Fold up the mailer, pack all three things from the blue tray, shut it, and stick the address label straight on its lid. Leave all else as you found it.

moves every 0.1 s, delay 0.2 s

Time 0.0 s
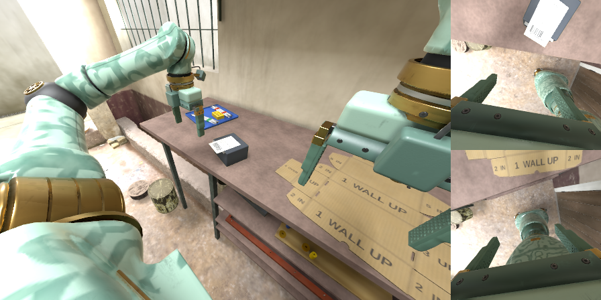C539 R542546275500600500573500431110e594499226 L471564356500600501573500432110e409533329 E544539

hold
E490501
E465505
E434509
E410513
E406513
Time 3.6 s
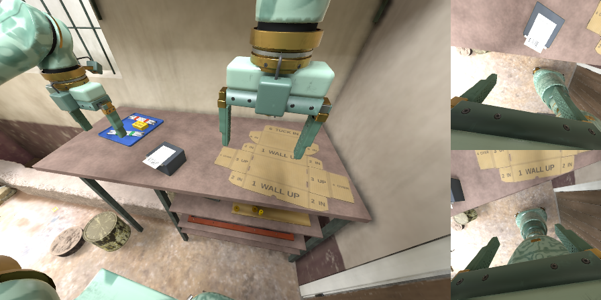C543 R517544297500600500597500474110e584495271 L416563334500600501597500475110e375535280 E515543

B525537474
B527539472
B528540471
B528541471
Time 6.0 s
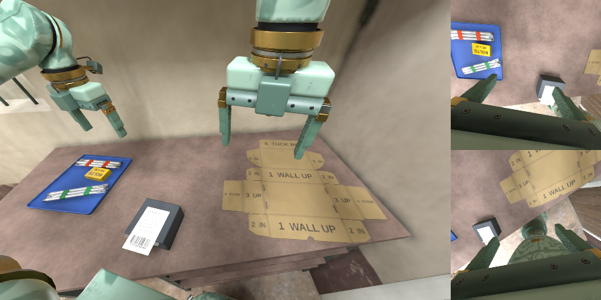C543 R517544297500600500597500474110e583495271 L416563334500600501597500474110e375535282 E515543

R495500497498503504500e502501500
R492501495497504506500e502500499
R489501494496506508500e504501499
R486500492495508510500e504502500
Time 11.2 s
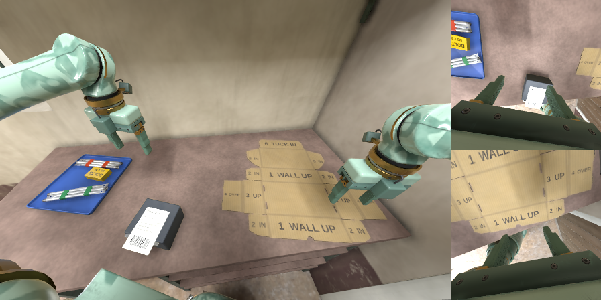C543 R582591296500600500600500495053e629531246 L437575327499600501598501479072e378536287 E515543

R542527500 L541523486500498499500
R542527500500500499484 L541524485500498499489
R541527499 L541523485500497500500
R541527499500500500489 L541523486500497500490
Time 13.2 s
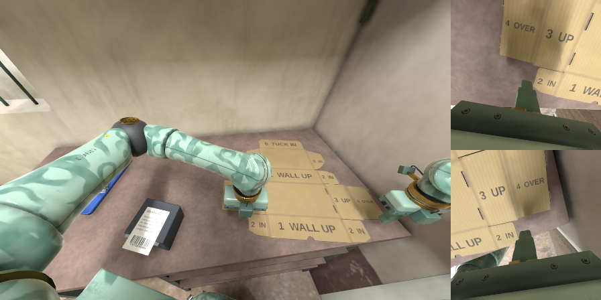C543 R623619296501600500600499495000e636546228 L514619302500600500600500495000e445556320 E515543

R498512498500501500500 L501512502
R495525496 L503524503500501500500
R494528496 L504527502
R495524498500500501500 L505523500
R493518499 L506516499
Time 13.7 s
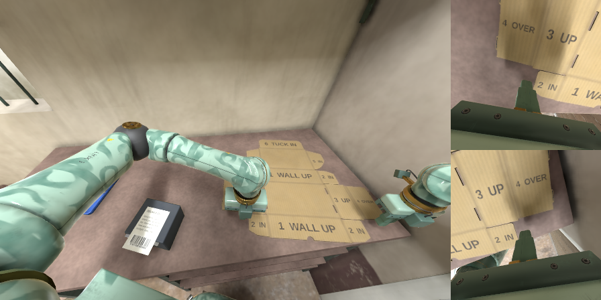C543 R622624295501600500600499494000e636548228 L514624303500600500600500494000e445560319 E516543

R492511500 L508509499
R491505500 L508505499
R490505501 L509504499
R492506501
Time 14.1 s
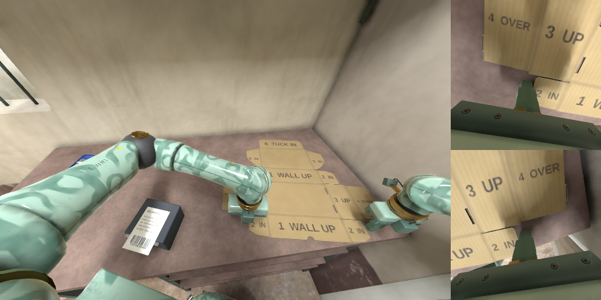C543 R620632295500600500600500494000e635551230 L517631303499600500600501494000e448565318 E515543

R494506501
hold
hold
R495503501 L505503500
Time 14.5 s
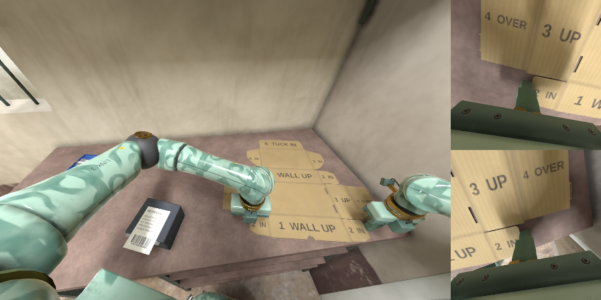C543 R619632295501600500600499494000e635551231 L518631303499600501600501494000e450565318 E515543

R495501501 L504501500
R493499501 L502499500
R489498500500501501500 L498498502500501498500
R478498499500502501500 L486498506500503498500
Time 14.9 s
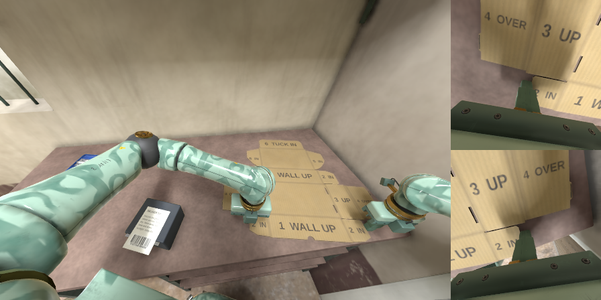C543 R618631295501600500600499494000e635551231 L518631303499600500600501494000e450565318 E516543

R466498499501503502500 L475498510500504498500e470502500
R457498498501504502500 L467498512500504499500e462502499
R452499498500505502500e496499515 L463498514500505499500
R450499498500506502500 L462499515500506499500
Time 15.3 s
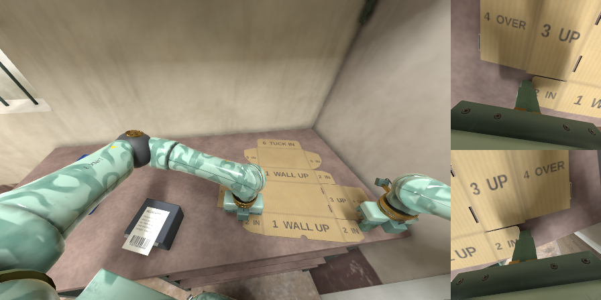C543 R611631294502600500600498491000e634551232 L511631306499600500600501490000e442565318 E515543

R450498498500505502500 L462499515500506498500
R450499498500505502500 L462499515500505498500
R450499498500505503500 L463498515500505498500
R454499498500505503500 L467499513500505499500
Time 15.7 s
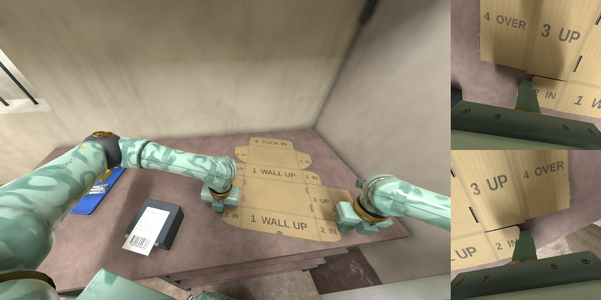C543 R593631293502600500599498483000e632552239 L494631312499600501598501483000e424564316 E515543

R460499498500504502500 L472499511500504499500
R472498499500502502500 L484499506500503498500
R483498500 L494498502
L500498500
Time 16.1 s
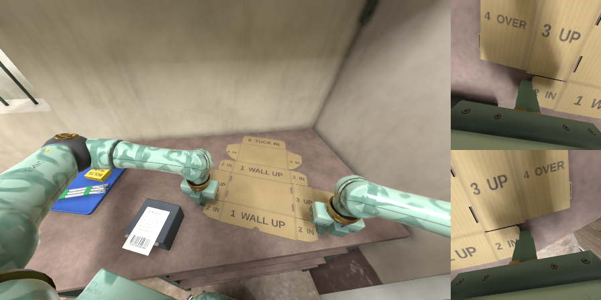C543 R575631292502600500597498475000e626554250 L477631319498600501597502476000e407561310 E515543

R494499500
hold
hold
hold
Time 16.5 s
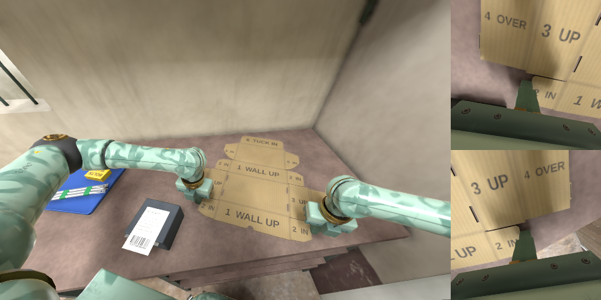C543 R573631292502600500597498475000e626554251 L475631319499600501597501475000e406561310 E515543

R496498500 L505498498
R495493500500501502500 L505493498
R494487501 L506486497
R491482502 L509481497
R489480502 L511481496
R488482502 L512483496
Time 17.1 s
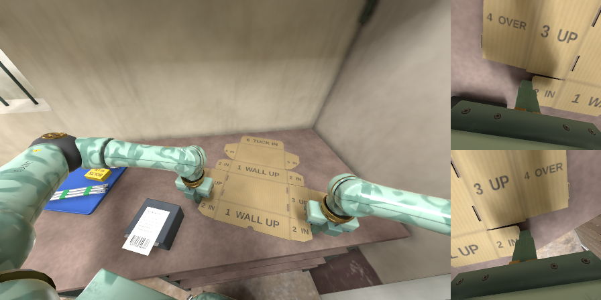C543 R572629292502600500597498474000e626552251 L476628319499600501597502475000e406560310 E515543

R489488502 L511488496
R496497501 L504497498
R504507499 L497507500
R509516497 L492516501
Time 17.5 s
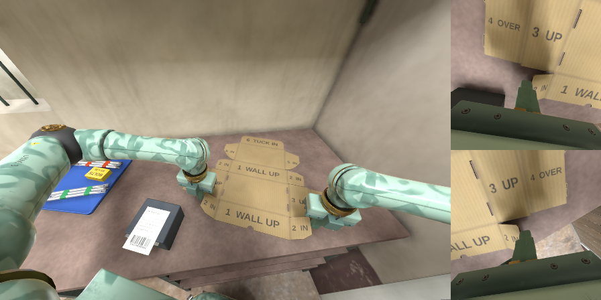C543 R570621293501600500597499474000e625549254 L479621319499600501597501475000e409556313 E515543

R509521497 L491520501
R505516498 L495516500
R500506500 L500507500
R494494501 L506494498
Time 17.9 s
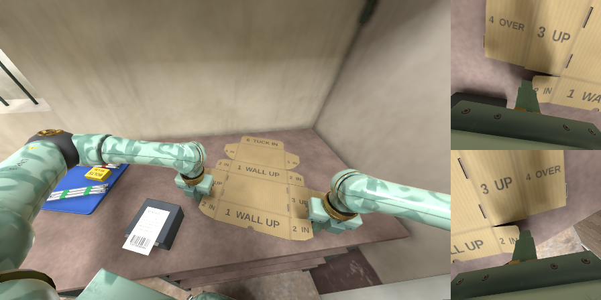C543 R572627292500600500597499475000e626552251 L476627319500600501597500475000e406559310 E515543

R487484503 L512483496
R479479505 L520478493
R473480506 L527480492
R467487508 L531488490499501498500
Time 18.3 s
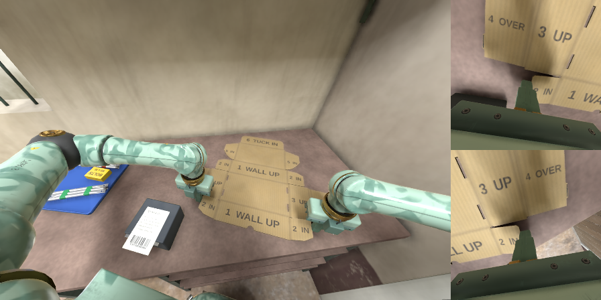C543 R571624293502600499597498474000e625549254 L477624319499600501597502475000e409557313 E515543

R466495508 L533496490
R471497508 L530497493
R473500506 L527500491
R475508505 L523508492
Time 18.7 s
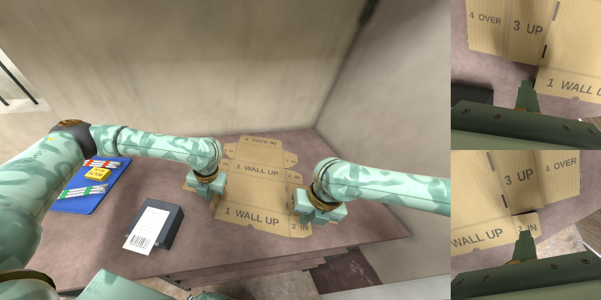C543 R558619296501600499597499474000e617547263 L490618315500600500597500475000e421555317 E515543

R478515505 L520514494
R484518504 L516518496
R490518503 L511519496
R494516500 L505516497500500500500
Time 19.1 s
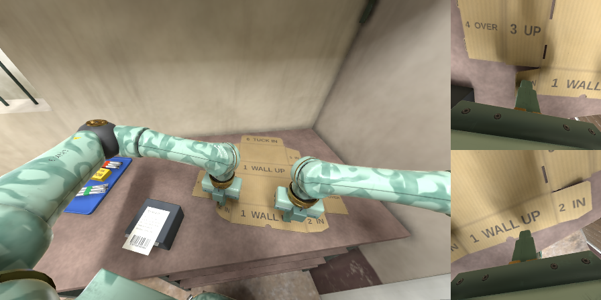C543 R549622298500600499597499474000e612550269 L499622313500600500597500475000e428558319 E515543

R497512500 L502511499
R500505500
R502497499 L499497500
R506485498 L493486502e491494500
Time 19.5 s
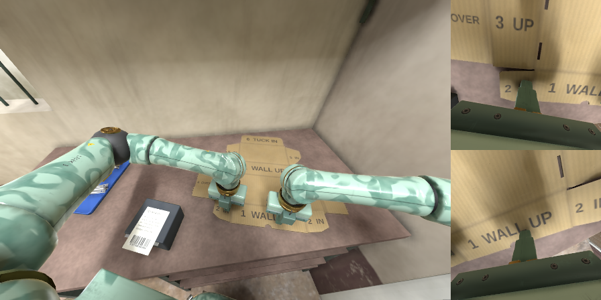C543 R546630299500600500597500474000e608555271 L502629312500600500597500475000e432562318 E515543

R513476496 L486476504
R522475494 L478475505
R531480493 L470481508
R538488495 L466489514
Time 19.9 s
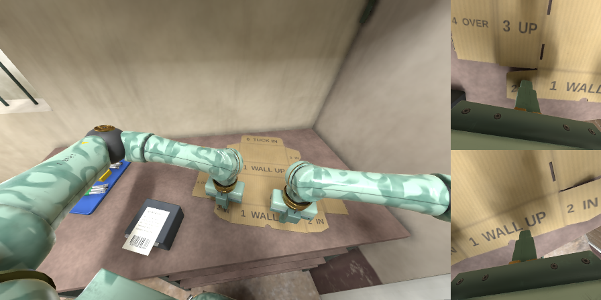C543 R549624298500600500597500475000e611551269 L499624313500600500597500475000e428560318 E515543

R542495499 L464494520
R544499504 L463498526
R547501508 L463501531
R548501509 L464502532
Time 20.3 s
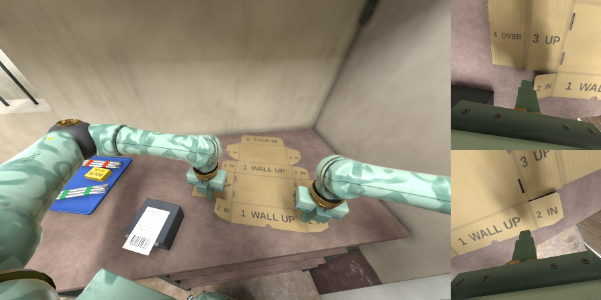C543 R567618297500600500597500475000e624547255 L483618321500600500597500474000e410554313 E515543

R548502509 L464502533
R547505510 L465505533
R546508511 L466509533501500500500
R545511512 L467512533
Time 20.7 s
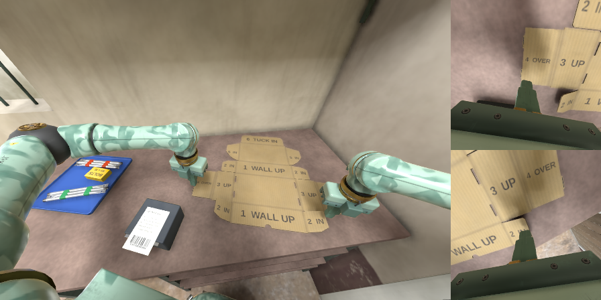C543 R588619301500600500597500475000e630547245 L467619335500600500597500474000e400554308 E515543

R543515512 L469515532
R532518510 L477517524
R519518507 L487518515
R503516505 L499516506
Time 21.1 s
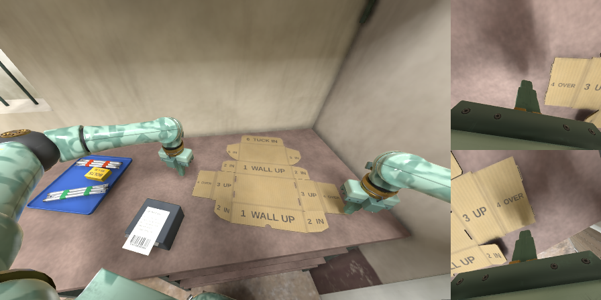C543 R605624306499600499597500475000e631549242 L454624347500600500597500474000e397555306 E515543

R492512503 L509513499
R485507503 L515507495
R481502504 L518502494
R482503504 L517502495
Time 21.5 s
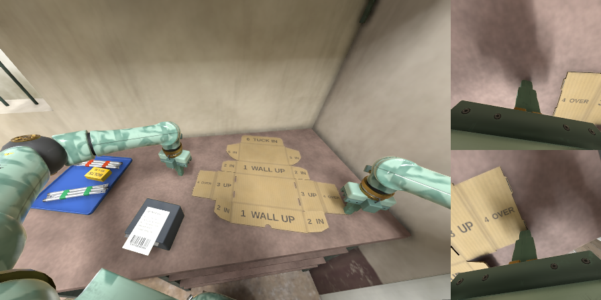C543 R608631308500600500597500474000e629553245 L453631351500600500597500474000e400559307 E515543

R487503504 L514502496
R491503502 L510502497
R495504501 L507502498
hold
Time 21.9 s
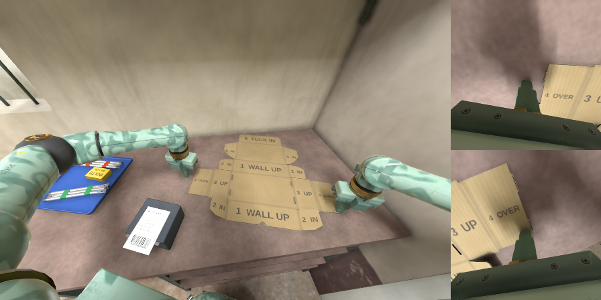C543 R602631310500600500597500474000e628553248 L458631349499600501597501475000e403560308 E515543

hold
hold
R503502505 L500497500
R508501510 L498492499500498499500
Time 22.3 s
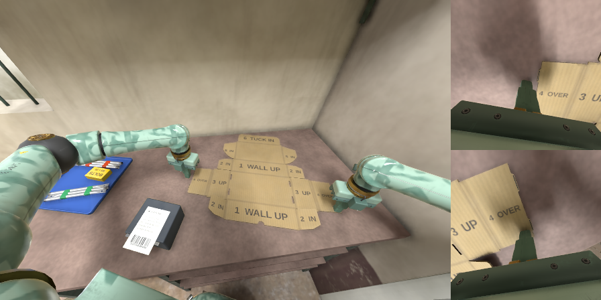C543 R601631310501600500597499475000e628554248 L459631349499600501597501475000e403560309 E515543

R513500514 L498489496500494500500
R515498515 L501491492500491500500
R516497515 L504500493500493500500
R515496515 L505510496499496500500
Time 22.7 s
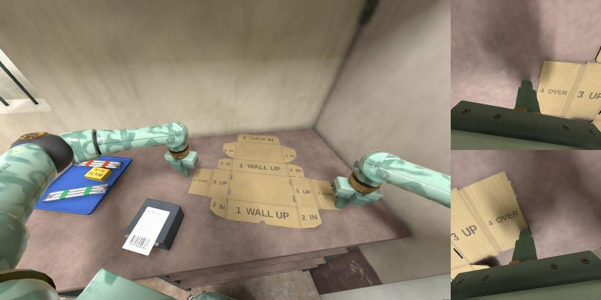C543 R605631314500600499597500475000e627554250 L459628347500600501598501480000e401558308 E515543

R515495515 L507511497
R513494514500498500500 L508507498
R506493507500494500500 L508503498
R500494500501491500500 L507502498
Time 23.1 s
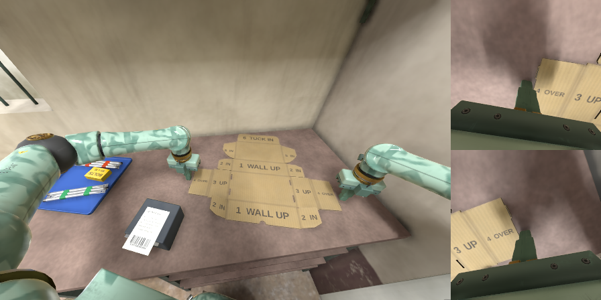C543 R612629321500600499597500475000e624554253 L461631346499600500599500486000e403559308 E515543

R497502498501493500500 L506502498500501499500
R495511499500497500500 L504502499
R493512500
R491507501
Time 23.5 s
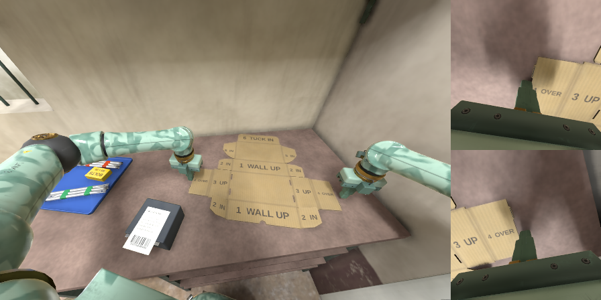C543 R611630322500600500599500485000e623555255 L463631346499600501599501486000e404560309 E515543

R491504501500499500500
R492503501500499500500
hold
R493503501
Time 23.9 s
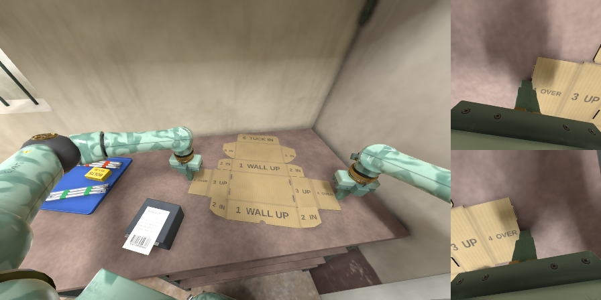C543 R609631322501600500599499486000e622556256 L463631346499600501599501486000e404560309 E515543

hold
hold
R500500503 L499497500
R505496506 L495492500
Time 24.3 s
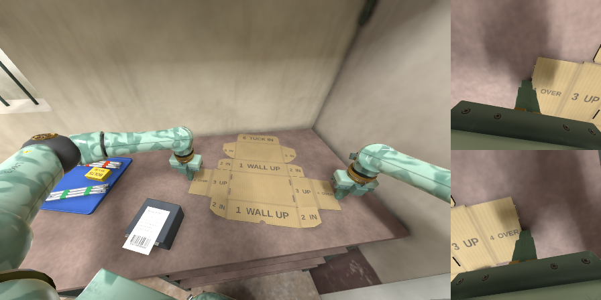C543 R609631322501600500599499486000e622556256 L463631346499600501599501486000e404560309 E515543

R511491506500499501500 L493491500500499499500
R512489502 L494495498500498500500
R507499500500499500500 L499503497
R500509500e498501503 L505510498
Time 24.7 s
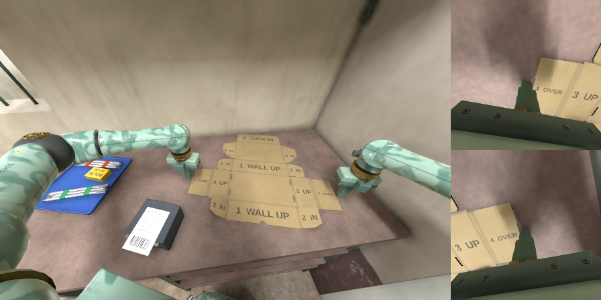C543 R611629324500600500599500487000e622555256 L461628345500600500599500487000e402558308 E515543

R493510500 L508509499
R491506501 L508503499
R492503501 L507502499
R495502501 L505502499500500499500
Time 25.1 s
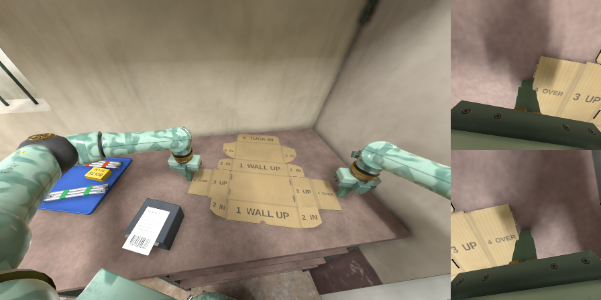C543 R610631324500600499599500487000e622555257 L463631345499600500599501487000e404560309 E515543

L505502499
hold
hold
R496500500 L505501499
R496499500 L505500500
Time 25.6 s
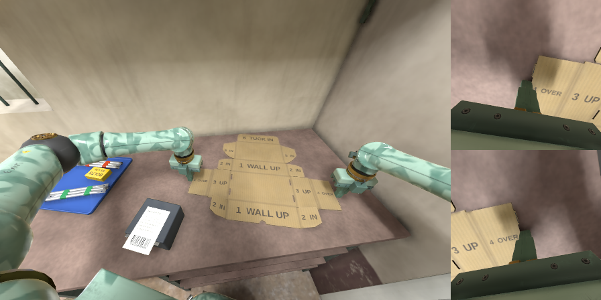C543 R610631324501600499599499487000e621555258 L463631345499600501599501488000e404560309 E515543

R495499498 L504499500
R493498494501501501500 L503498501500502498500
R488498487501503501500 L500498503500504498500
R485498482500505502500 L497498505500505498500
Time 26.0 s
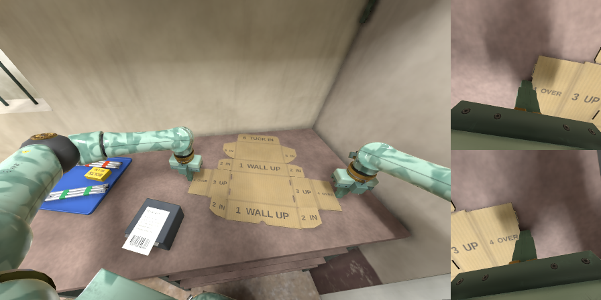C543 R609631323501600499599499487000e621555257 L463631345499600501599501487000e404560309 E515543

R483499479500505502500 L497499505499505499500
R484500479500505502500 L498499505499506499500
R486500483500504502500 L499499504500505498500
R488500488500503502500 L500500502500503498500
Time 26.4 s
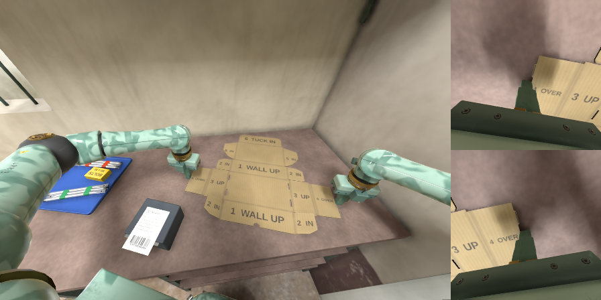C543 R604631314501600500598499479000e626554250 L460631348499600500598501479000e403559308 E516543

R492501494500502502500 L502501501500502499500
R495502498 L503502500
hold
hold
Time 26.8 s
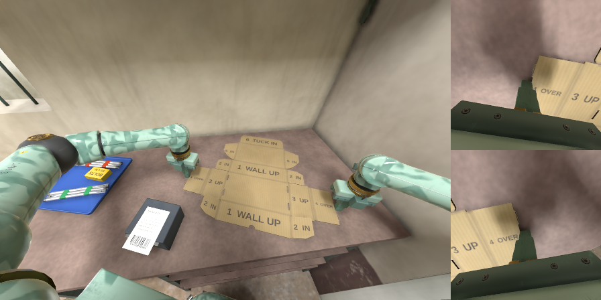C543 R602631311501600500597499476000e627554249 L459631349499600500597501476000e403560308 E516543

R496500500 L504500499
R496498500 L504498499
R496492500 L505493499
R495486500 L506486498
R492481501 L508480497
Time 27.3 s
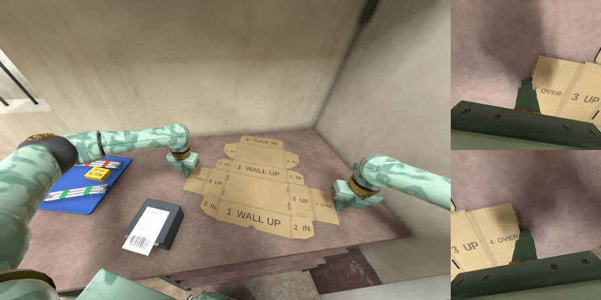C543 R602631311501600500597499476000e627553248 L459630349498600500597502476000e403560308 E515543

R489478502 L511478497
R485477503 L514477497
R483478504 L517478495
R482482504 L518482495
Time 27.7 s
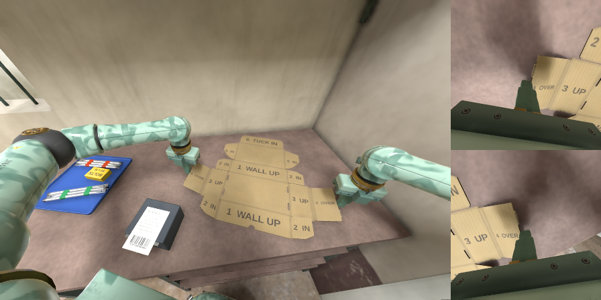C543 R600623311501600500597499476000e628550249 L461622348498600501597502477000e403556309 E515543

R485485504 L515485496
R495486501 L504486498
R504485495 L494485497
R501489482 L491489484
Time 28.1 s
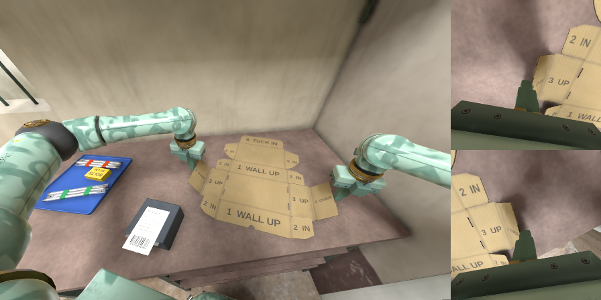C543 R595615313500600500597500476000e627546251 L467614347499600500597501476000e405553311 E515543

R492496470 L492495470
R484504463 L496503459
R478511462 L500509455
R476521469 L506519460
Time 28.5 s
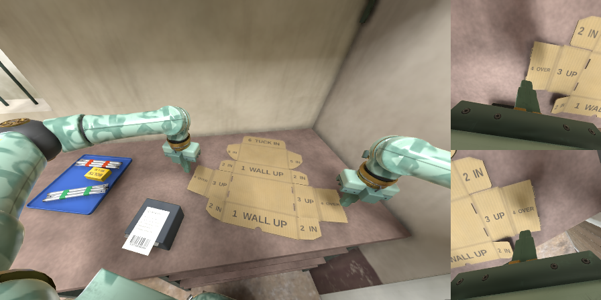C543 R593612304500600500597500476000e630544245 L464611338500600501597500476000e400550309 E515543

R477529480 L510527468
R480531491 L512531479
R485529497 L512529489
R491519499 L508520495
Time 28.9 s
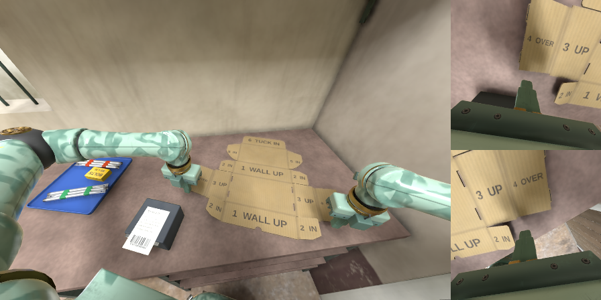C543 R582624292500600500597500476000e631550243 L468622322500600501597500476000e399556307 E515543

R496508500 L505510497
R499502500 L502504499
hold
hold
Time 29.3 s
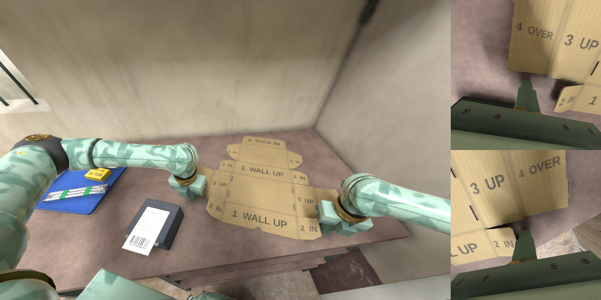C543 R580629292500600500597500476000e629553245 L470629320500600500597500476000e401560307 E515543

hold
hold
R499500500 L506500497
R499500501500499500500 L514500495500499500500
R499501502e498497505 L519500493
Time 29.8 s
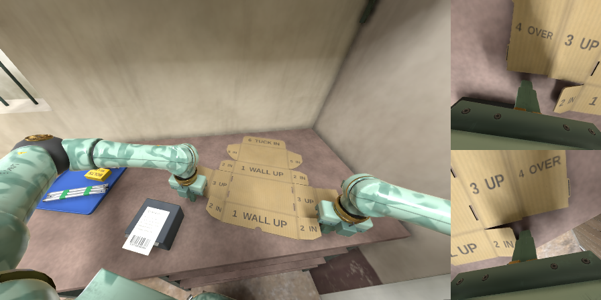C543 R580629292500600500597500476000e629553245 L471629320500600500597500476000e401559307 E515543

R499501502500499499500 L520500493500499500500
R499500501 L516500494
R498497501 L512498495
R493491501 L511491496
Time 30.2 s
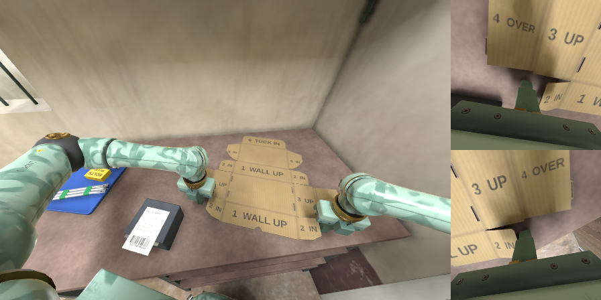C543 R580629293500600500597500477000e629552246 L479629318500600501597500477000e408561311 E515543

R488484502 L512484496
R483479504 L516480496
R478479505 L521480494499500500500
R474484506 L525484494
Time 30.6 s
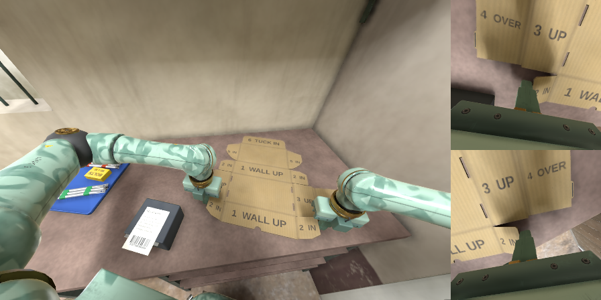C543 R576625294501600500597499478000e628550248 L484624317500600501597500478000e412559313 E515543

R472490506 L527489494
R471495506 L528495493
R472500506 L527500493
R475507505 L525507493
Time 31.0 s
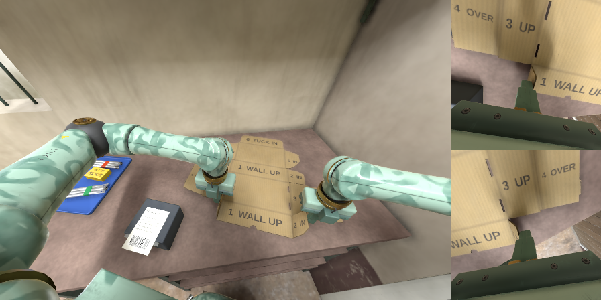C543 R565618296501600500597499478000e623547256 L495618314500600500598500478000e422555318 E515543

R477514504 L522513494
R482518503 L517517495
R488520502 L512519497
R494517501 L507517498
